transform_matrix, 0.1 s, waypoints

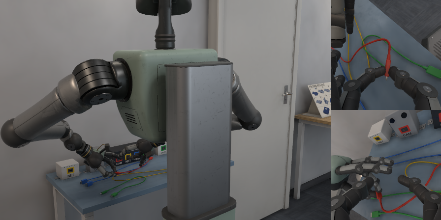R 480 -85 912, 65 57 -50, 29 -80 -53, 39, tips 0 -29 145, 23 102 129, 0 27 147, -23 102 129. L 468 -12 857, -17 -70 -70, -72 57 -40, 1, tips 0 13 144, 23 -79 145, 0 -6 146, -23 -77 145. Base. Camera -818 643 1423, 79 -58 -20, -59 -80 -1
right matrix: 0.699 0.291 0.653 0.480 -0.200 -0.797 0.570 -0.085 0.686 -0.529 -0.499 0.912; gripper: 0.039; thumb: 0.000 -0.029 0.145; index: 0.023 0.102 0.129; middle: 0.000 0.027 0.147; ring: -0.023 0.102 0.129
left matrix: -0.675 -0.718 -0.171 0.468 -0.431 0.572 -0.698 -0.012 0.599 -0.397 -0.695 0.857; gripper: 0.001; thumb: 0.000 0.013 0.144; index: 0.023 -0.079 0.145; middle: 0.000 -0.006 0.146; ring: -0.023 -0.077 0.145
base: 0.000 0.000 0.000

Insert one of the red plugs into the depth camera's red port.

right matrix: 0.699 0.294 0.652 0.484 -0.190 -0.802 0.566 -0.061 0.689 -0.520 -0.505 0.907; gripper: 0.038; index: 0.023 0.102 0.130; middle: 0.000 0.028 0.147; ring: -0.023 0.102 0.130
left matrix: -0.868 -0.470 -0.161 0.496 -0.167 0.582 -0.796 -0.008 0.468 -0.664 -0.583 0.866; gripper: 0.000; thumb: 0.000 -0.015 0.128; middle: 0.000 0.032 0.117
base: 0.000 -0.001 0.000
